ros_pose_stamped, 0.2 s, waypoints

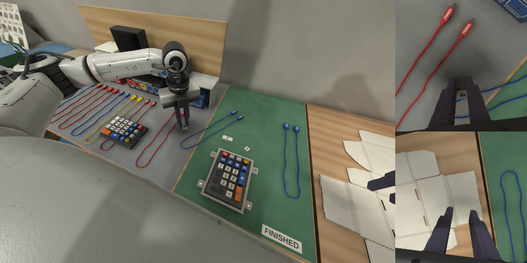R 398 -335 127, 0 0 -100, 34 94 0, 30. L 444 241 47, 0 0 -100, 72 -69 0, 17. Base. Head 25 52. Camera 138 32 458, 56 26 -79, 42 -91 0
right_pose: {position: {x: 0.3977, y: -0.3353, z: 0.1274}, orientation: {x: 0.171, y: 0.985, z: -0.001, w: 0.002}}
right_gripper: {position: 0.0297}
left_pose: {position: {x: 0.4445, y: 0.2406, z: 0.0468}, orientation: {x: -0.920, y: -0.391, z: -0.003, w: 0.000}}
left_gripper: {position: 0.0174}
base: {forward: 0.0000, left: 0.0000, turn_left: 0.000}
head: {pan: 0.438, tilt: 0.907}

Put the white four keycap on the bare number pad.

right_pose: {position: {x: 0.3977, y: -0.3354, z: 0.1273}, orientation: {x: 0.170, y: 0.985, z: 0.000, w: 0.002}}
right_gripper: {position: 0.0302}
left_pose: {position: {x: 0.4150, y: 0.2001, z: 0.0651}, orientation: {x: -0.887, y: -0.461, z: 0.000, w: 0.000}}
left_gripper: {position: 0.0000}
